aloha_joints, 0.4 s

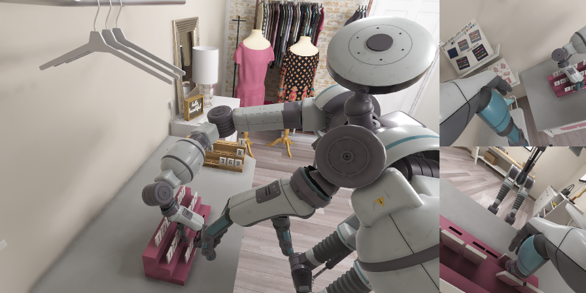R joints 101 19 -97 83 113 -88 -110, 612 34 88, 2 0 -100, -99 16 -2, 23, tips 21 36 153, 30 80 155, 5 80 154. L joints 33 79 30 140 85 -98 44, 459 380 495, -1 -1 -100, -100 1 1, 119, tips 21 14 152, 30 -130 154, 6 -130 154. Torso joints 458. Base. Camera 529 699 894, -1 -87 -50, -100 -2 5
[0.585, 1.373, 0.518, 2.449, 1.475, -1.707, 0.774, 1.00, 0.021, 0.014, 0.152, 0.030, -0.130, 0.154, 0.006, -0.130, 0.154, 1.766, 0.340, -1.701, 1.440, 1.965, -1.527, -1.926, 0.20, 0.021, 0.036, 0.153, 0.030, 0.080, 0.155, 0.005, 0.080, 0.154, 0.458, 0.000, 0.000, 0.000]

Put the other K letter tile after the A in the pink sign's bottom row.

[0.587, 1.380, 0.515, 2.451, 1.478, -1.703, 0.779, 1.00, 0.021, 0.013, 0.152, 0.030, -0.130, 0.154, 0.006, -0.130, 0.154, 1.846, 0.449, -1.666, 1.544, 2.034, -1.547, -1.836, 0.21, 0.021, 0.035, 0.153, 0.030, 0.080, 0.155, 0.005, 0.080, 0.154, 0.458, 0.000, 0.000, 0.000]
